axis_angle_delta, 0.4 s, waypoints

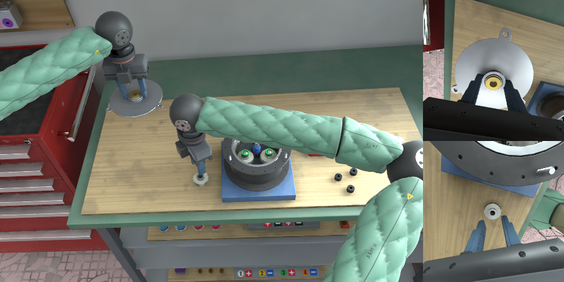R 669 -172 90, -1 0 -100, -92 -38 1, 32. L 857 -20 210, 0 0 -100, -11 -99 0, 43. Camera 57 -214 930, 64 0 -77, -10 -99 -8

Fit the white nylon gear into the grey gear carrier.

right position: 0.2 0.1 -5.2; rotation: 0.10 -0.16 -0.98 1.3
left position: 0.0 0.0 0.1; gripper: 3.3
